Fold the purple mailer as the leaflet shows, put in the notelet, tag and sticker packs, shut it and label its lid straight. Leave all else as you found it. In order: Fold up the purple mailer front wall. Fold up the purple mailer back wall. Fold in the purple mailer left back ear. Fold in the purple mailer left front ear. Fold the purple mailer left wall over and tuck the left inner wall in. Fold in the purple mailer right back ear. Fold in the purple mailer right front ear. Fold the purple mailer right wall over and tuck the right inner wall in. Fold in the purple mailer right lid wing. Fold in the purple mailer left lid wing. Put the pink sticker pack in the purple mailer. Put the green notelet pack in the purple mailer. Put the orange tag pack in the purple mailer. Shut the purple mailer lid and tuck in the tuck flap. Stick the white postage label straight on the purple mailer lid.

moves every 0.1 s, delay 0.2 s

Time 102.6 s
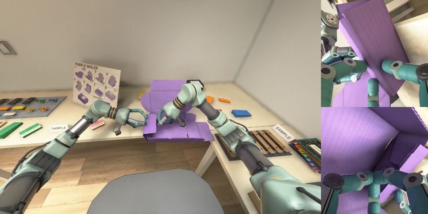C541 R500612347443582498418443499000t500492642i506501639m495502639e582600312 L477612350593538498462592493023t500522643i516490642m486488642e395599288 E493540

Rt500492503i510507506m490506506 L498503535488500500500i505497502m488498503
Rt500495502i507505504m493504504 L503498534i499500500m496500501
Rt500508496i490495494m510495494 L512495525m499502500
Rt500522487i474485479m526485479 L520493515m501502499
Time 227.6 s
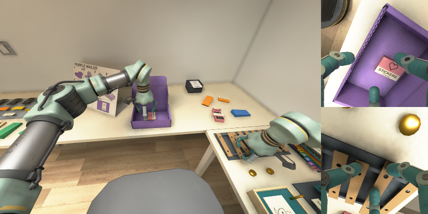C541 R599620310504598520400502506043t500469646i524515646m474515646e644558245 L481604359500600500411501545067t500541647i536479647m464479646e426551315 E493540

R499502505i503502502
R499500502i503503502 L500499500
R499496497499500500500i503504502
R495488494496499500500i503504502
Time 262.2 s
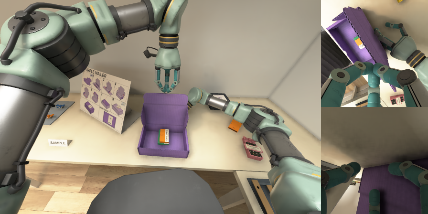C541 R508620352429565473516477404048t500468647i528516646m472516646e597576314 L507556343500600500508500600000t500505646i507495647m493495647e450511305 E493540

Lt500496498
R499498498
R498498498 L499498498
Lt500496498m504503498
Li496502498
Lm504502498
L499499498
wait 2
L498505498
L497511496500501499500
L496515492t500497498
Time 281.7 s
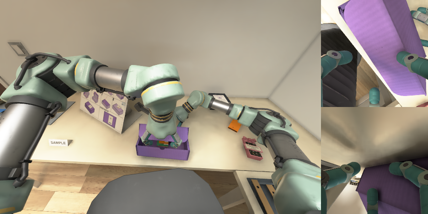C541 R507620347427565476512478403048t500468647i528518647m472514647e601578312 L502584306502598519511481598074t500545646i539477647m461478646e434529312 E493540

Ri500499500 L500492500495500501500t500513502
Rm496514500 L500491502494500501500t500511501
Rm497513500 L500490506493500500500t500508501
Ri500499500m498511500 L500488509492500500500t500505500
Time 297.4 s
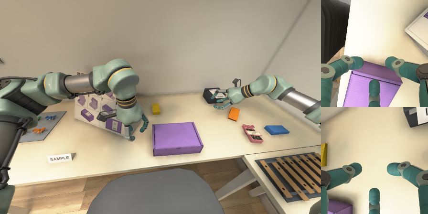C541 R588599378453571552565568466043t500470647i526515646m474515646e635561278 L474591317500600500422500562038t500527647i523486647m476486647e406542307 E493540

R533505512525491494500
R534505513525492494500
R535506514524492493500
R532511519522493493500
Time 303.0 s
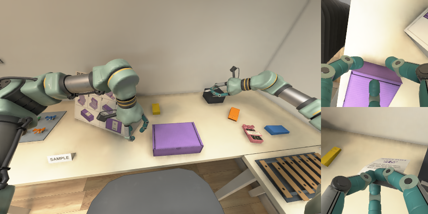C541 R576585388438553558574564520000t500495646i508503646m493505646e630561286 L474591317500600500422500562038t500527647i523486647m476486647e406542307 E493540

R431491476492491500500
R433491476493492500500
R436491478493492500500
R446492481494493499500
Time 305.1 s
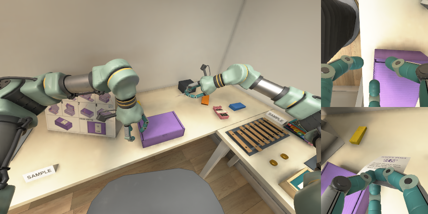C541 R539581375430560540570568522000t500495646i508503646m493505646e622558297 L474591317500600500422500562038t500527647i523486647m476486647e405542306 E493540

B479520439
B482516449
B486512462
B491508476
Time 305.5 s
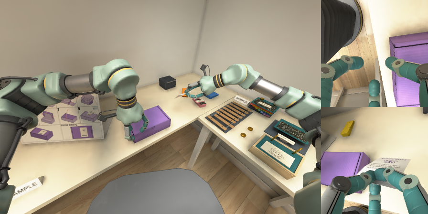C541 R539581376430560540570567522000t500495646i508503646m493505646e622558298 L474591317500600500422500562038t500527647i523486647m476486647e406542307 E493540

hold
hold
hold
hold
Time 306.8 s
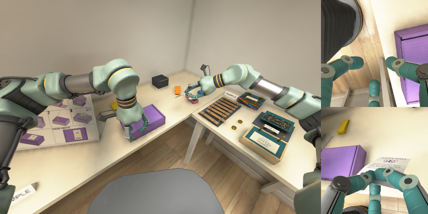C541 R539581376430560540570568522000t500495646i508503646m493505646e622558297 L474591317500600500422500562038t500527647i523486647m476486647e406542306 E493540

R479497492499499500500 L489499518505497492500
R463497487498498500500 L483499530507495486500
R448496482497497499500 L478499538510494483500
R438496478497496499500 L475499544511493480500
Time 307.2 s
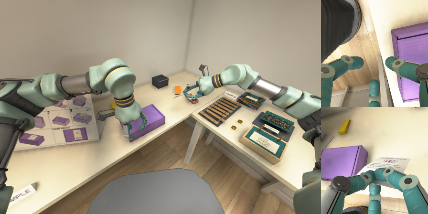C541 R534581374430560539570568522000t500495646i508503646m493505646e620558299 L472591321506600503421503561038t500527647i523486647m476486647e401545304 E493540

R433495476497496499500 L474499546512492479500
R432496475497495500500 L474500547512492479500
R432496475496496500500 L474500547512492479500
R432496475496496500500 L474500548512492479500
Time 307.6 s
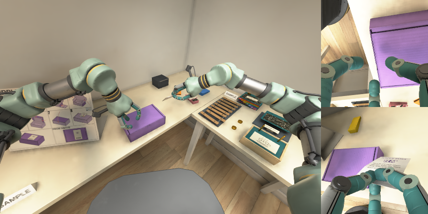C541 R515580368429562534570568523000t500495646i508503646m493505646e613556307 L466591336527595515418514555038t500527647i523486647m476486647e389554297 E493540

R432496476497496500500 L474500547512492480500
R434498478497496500500 L477500541510493482500
R440501481497496500500e454497525 L481500533509494485500
R454508488e463500519 L488499521
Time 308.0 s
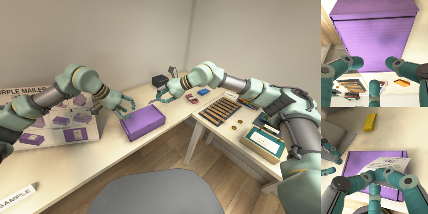C541 R494579361428563528569569523000t500495646i508503646m493505646e600555316 L459591351545585529418526551038t500527647i523486647m476486647e383564290 E493540

R469513496 L494499511
R484512500
R493508500
hold
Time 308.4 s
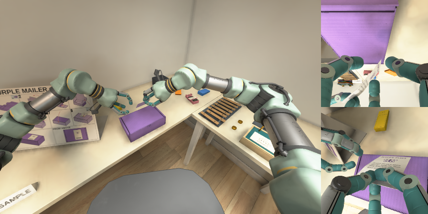C541 R482583358427564525569569523000t500495646i508503646m493505646e591555321 L456591357551579534419531550038t500527647i523486647m476486647e381568288 E493540

hold
hold
hold
hold
R501499499
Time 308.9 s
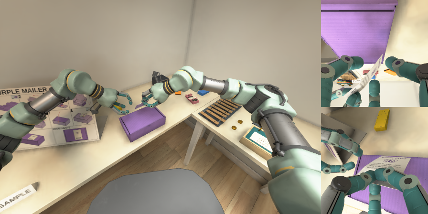C541 R481584359427564525568569523000t500495646i508503646m493505646e590556321 L456592357551579535419530550038t500527647i523486647m476486647e381568288 E493540

R502499499 L502498499
L503498499
R502499499
hold
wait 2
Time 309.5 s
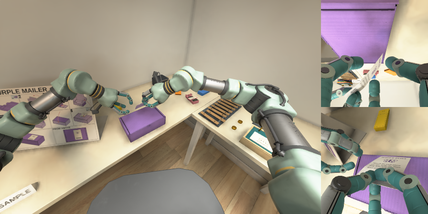C541 R481584359427564525568569523000t500495646i508503646m493505646e590556321 L457591357551579535419530550038t500527647i523486647m476486647e381568289 E493540

R499506501 L507503502
R498513502 L514507505
R500519500500499500500 L525514510
R503521495 L532517513
R507521490 L532517512
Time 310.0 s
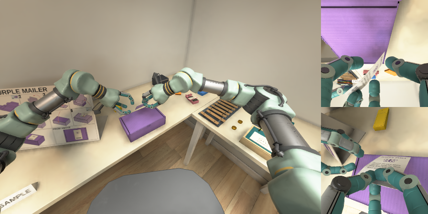C541 R481587359427564525568569523000t500495646i508503646m493505646e590558321 L460593359551579535419531550038t500527647i523486647m476486647e384570291 E493540

R509521486 L527513510
R510521485 L517508506
R509522485
R508522487 L503501500
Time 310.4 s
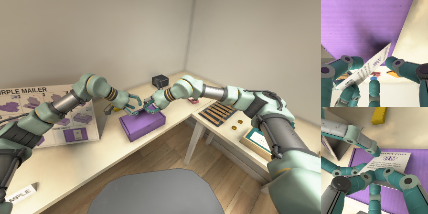C541 R483594356427564524568569524000t500495646i508503646m493505646e593562319 L469598362551579534419530550038t500527647i523486647m476486647e390572295 E493540

R506520490
R504514493
hold
hold
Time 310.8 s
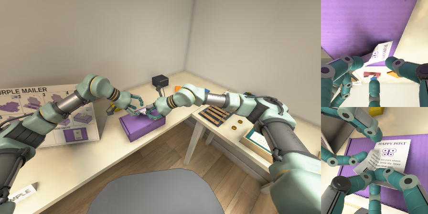C541 R485601353427564524568569524000t500495646i508503646m493505646e595567317 L469599362551579535419530550038t500527647i523486647m476486647e391573296 E493540

hold
hold
hold
hold
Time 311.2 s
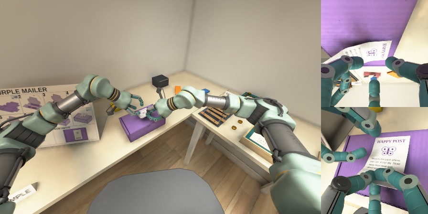C541 R485602353427564524568569524000t500495646i508503646m493505646e596567317 L469599362551579535419530550038t500527647i523486647m476486647e391573296 E493540

hold
L499499499
hold
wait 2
R501502498 L504501502
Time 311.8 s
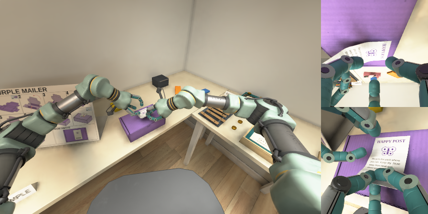C541 R485602353427564524568569524000t500495646i508503646m493505646e596567317 L469599362551579535419530550038t500527647i523486647m476486647e391573296 E493540

R501505498 L509503504
R501508498 L514506507
R501509498 L517507508
L517509509
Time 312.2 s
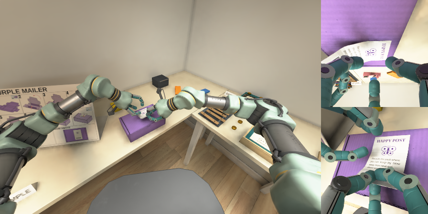C541 R486603352427564524568569524000t500495646i508503646m493505646e596568317 L471600364551579535419530550038t500527647i523486647m476486647e392573297 E493540

Rt500507496 L515511508
L511512505
L507513502
R500499499 L504513500
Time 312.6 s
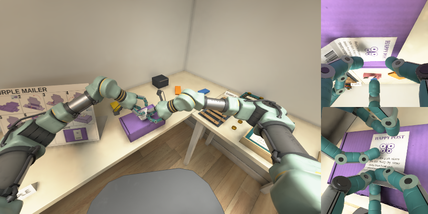C541 R486605352427564524568569524000t500495646i508503646m493505646e596569317 L476604366551579535419530550038t500527647i523486647m476486647e397575299 E493540

L501511499
L500508499
hold
hold
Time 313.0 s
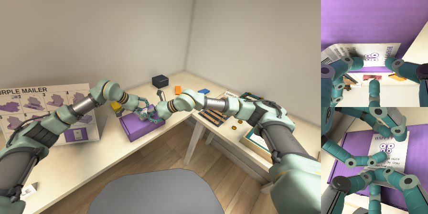C541 R486605352427564524568569524000t500495646i508503646m493505646e596569317 L477606367551579535419530550037t500526646i522485646m476486647e397577300 E493540

Lt500502501i503502501
Lt500503501
hold
Rt500505497i492497496m507495496 Lt500504502i504502501
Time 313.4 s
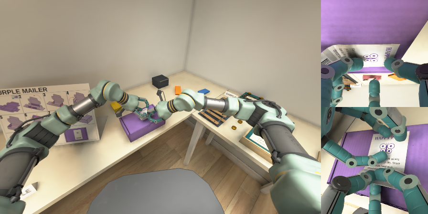C541 R486605353427564524568569524000t500495646i508503646m493505646e596569317 L476606367551579536419530550036t500525646i522485646m476486647e397577300 E493540

Rt500502499i497499499m502498499 Li504503501
Rt500499500i501500500m499500500 Lt500505502
Rt500498500i502501500m498501500 Li505503501
Rt500496500i502502500m497501500 Lt500506502
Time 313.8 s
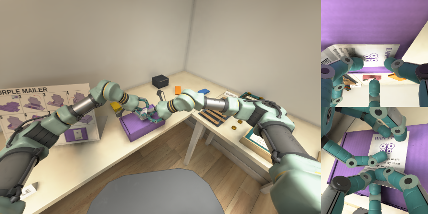C541 R486605353427564524568569524001t500495646i509504647m492506647e596569317 L476606367550579536419530550037t500525646i522486646m476486647e397577300 E493540

Rt500495500i503502499m496501499
Rt500488500i507505499m490504499 Lt500506502
R500499499m489504499 Lt500507502
Rt500492500m490503499 Li505502501
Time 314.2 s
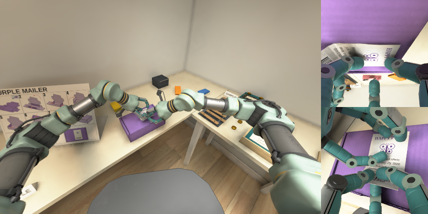C541 R486605353427564524568569524011t500488646i513506646m488510647e596569317 L477606367550579536419530550037t500525646i523487646m476486647e397577300 E493540

Rm492500499
hold
Lt500508503i505501501
R501498497m496497500 Li506501501
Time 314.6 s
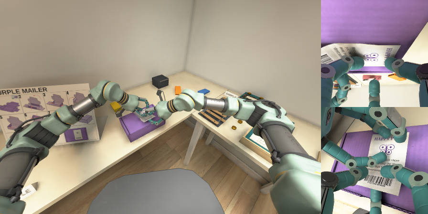C541 R486605353427563525568569524026t500480646i518509646m480514646e596570317 L477606367551579535419530550037t500526646i523487646m476486647e397577300 E493540

R504498493m497496501
R507496488
R512494481m497495501 Lt500508502
R517491476m499496500 Lt500509502i505501501
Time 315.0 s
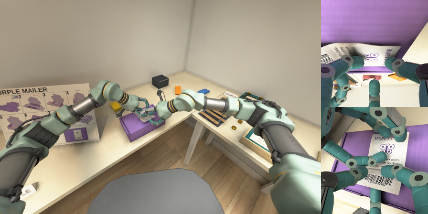C541 R486605352427563525568569524026t500480646i518509646m480513647e597569317 L477606367551579535419530550037t500526646i524487646m476486647e397577300 E493540

R524486477m504499500 Li504500501
R531481480m505500500 Lt500509503
R540476489m504500500 Lt500509503i504499501
R546473498 Lt500510503
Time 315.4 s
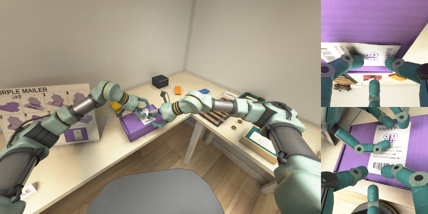C541 R493601345427564525568569524025t500480646i518509646m480510647e604568313 L477607367551579535419530550038t500526646i524488646m476486647e397577300 E493540

R543475504
R534480505 Li503498501
R521487504
hold
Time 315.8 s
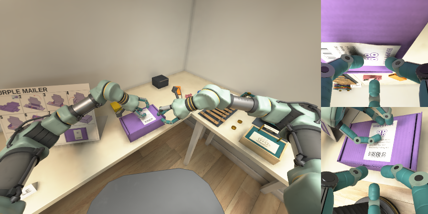C541 R506594345427564525568569524024t500480646i518509646m482510647e614563306 L477606367551579535419530550038t500526646i525488647m476486647e397577300 E493540

Lt500511503i502498501
hold
hold
hold
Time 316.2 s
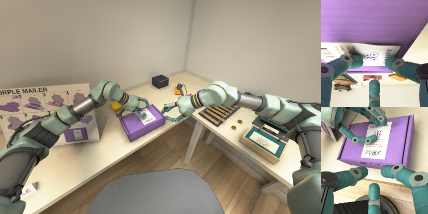C541 R509592346427564524568569524023t500480646i518509646m482510647e616562304 L477606367551579535419530550039t500526646i525486647m476486647e397577300 E493540

Li501499501
Lt500512503
R498499500
Li501500500
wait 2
Li500501500
hold
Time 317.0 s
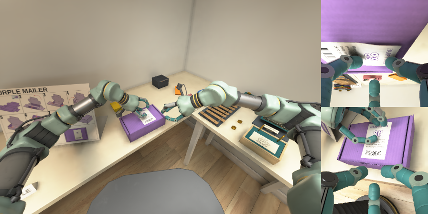C541 R508592346427564524568569524023t500480646i518509646m482510647e616562304 L477606367550579536419530550039t500527646i525486647m476486647e397577300 E493540

Lt500511503
R504499501 L499501500498499500500i499501500
R511497505 L499493500497499502500
R523494511 L499485500494498505500
R535490518 L500480500492495508500t500509502
R545486522e518491482 L500480499490492510500t500502500
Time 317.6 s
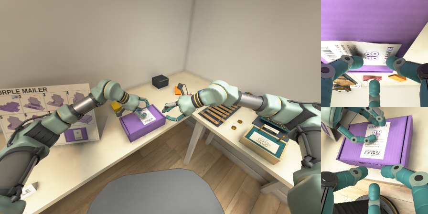C541 R511592347427564524568569524023t500480646i518509646m482510647e617561302 L477605367549581534418529549043t500533648i524487647m476486647e398575301 E493540

R550485524 L501486497488488511500t500493498
R547486522 L500492497487486512500t500491498
R538488518 L500497497486485512500
R526491512 L499499498486485512500
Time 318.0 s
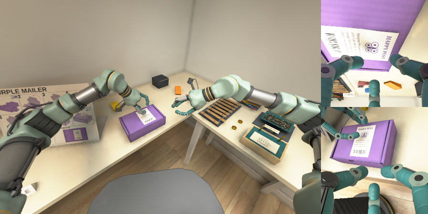C541 R525588354427564524568569524023t500480646i518509646m482510647e623559296 L477601367536589528410525536041t500531647i524487647m476486647e403565306 E493540

R514495506 L499500498486484512500
L499500498486484512500
R501498500 L500500498486484512500
L500501498486484512500
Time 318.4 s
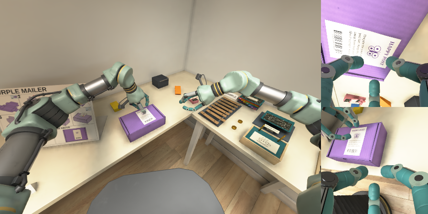C541 R532586357427564524568569524023t500480646i518509646m482510647e625558294 L476601366520596519403517518039t500528647i524487647m476486647e411557310 E493540

L500501498486485512500
L499505498488486511500
L499511498490489509500
L499516498493492506500
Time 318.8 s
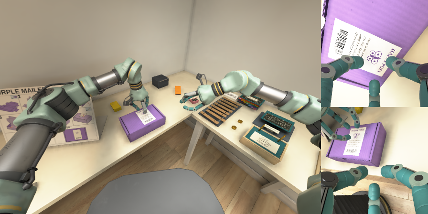C541 R532586357427564524568569524023t500480646i518509646m482510647e625558294 L476602365505600506400505500039t500528647i524487647m476486647e422551313 E493540

L499519498
L499512498
L499497498
L502486493
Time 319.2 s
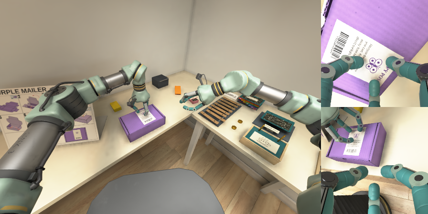C541 R532586357427564524568569524023t500480646i518509646m482510647e625558294 L475608365500600500400500493039t500528647i524487647m476486647e426553314 E493540

L509483485
L513490479
L514501478
L510510483
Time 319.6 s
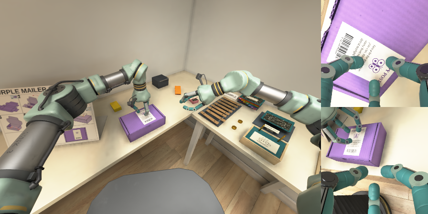C541 R532586357427564524568569524023t500480646i518509646m482510647e625558294 L478604362500600500400500493039t500528647i524487647m476486647e426551314 E493540

L506516489
L502510494
L500496497
L503486493
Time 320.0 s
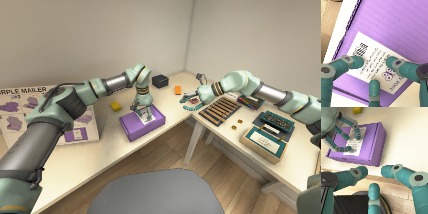C541 R532586357427564524568569524023t500480646i518509646m482510647e625558294 L480608358500600500400500493039t500528647i524487647m476486647e425554314 E493540

L509482484
L514489478
L514500478
L511510483
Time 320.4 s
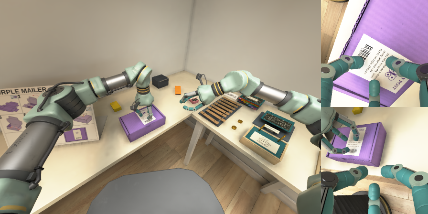C541 R532586357427564524568569524023t500480646i518509646m482510647e625558294 L482604355500600500400500493039t500528647i524487647m476486647e425551314 E493540

L506516489
L502510494
L500497497
L497481497
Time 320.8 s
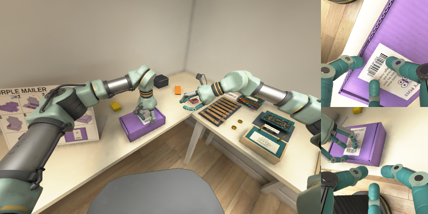C541 R532586357427564524568569524023t500480646i518509646m482510647e625558294 L485608351500600500400500493039t500528647i524487647m476486647e425554314 E493540

L494467495501501499500
L485461488502502498500
L473459479503503497500
L462462472503505496500
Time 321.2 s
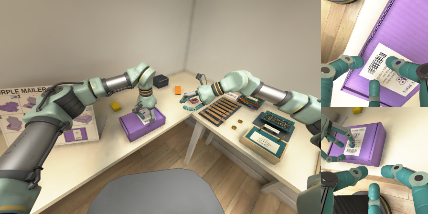C541 R532586357427564524568569524023t500480646i518509646m482510647e625558294 L484601350500600501400500494039t500528647i524487647m476486647e423550314 E493540

L454465466504506495500
L450467463504507495500
L449468461504507495500
L449469462504507495500
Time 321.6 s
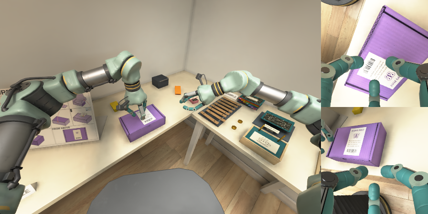C541 R532586357427564524568569524023t500480646i518509646m482510647e625558294 L472590341505600505400506499039t500528647i524487647m476486647e407545307 E493540

L451470463504507495500
L456473467504506495500
L465478473503505496500
L476485481502504497500
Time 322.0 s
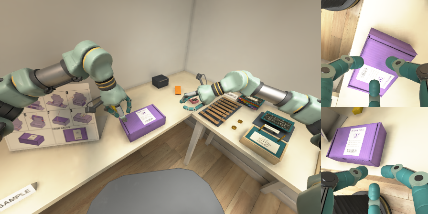C541 R532586358427564524568569524023t500480646i518509646m482510647e625558294 L457580330512599509401511507039t500528647i524487647m476486647e389542296 E493540

L486491489
hold
hold
hold
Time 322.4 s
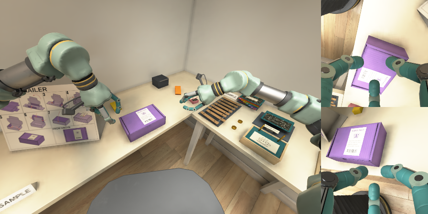C541 R532586358427564524568569524023t500480646i518509646m482510647e625558294 L451577326515598510401513511039t500528647i524487647m476486647e383542291 E493540

hold
hold
hold
hold
R500498498
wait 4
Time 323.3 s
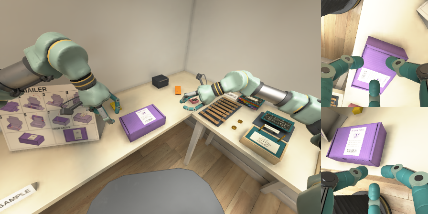C541 R532586357427564524568569524023t500480646i518509646m482510647e625558294 L451577326514598510401513511039t500528647i524487647m476486647e383542290 E493540

hold
hold
hold
hold
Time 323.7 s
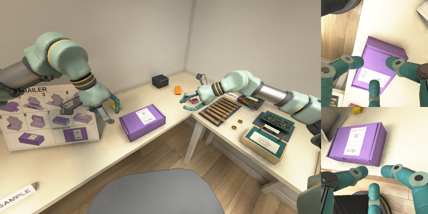C541 R532586357427564524568569524023t500480646i518509646m482510647e625558294 L451577326514598510401513511039t500528647i524487647m476486647e383542290 E493540

hold
hold
hold
hold
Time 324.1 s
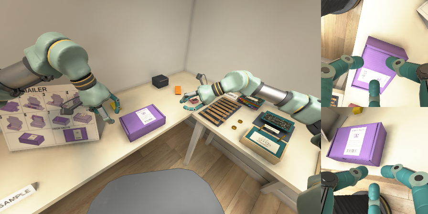C541 R532586357427564524568569524023t500480646i518509646m482510647e625558294 L451577326514598510401513511039t500528647i524487647m476486647e383542290 E493540

done
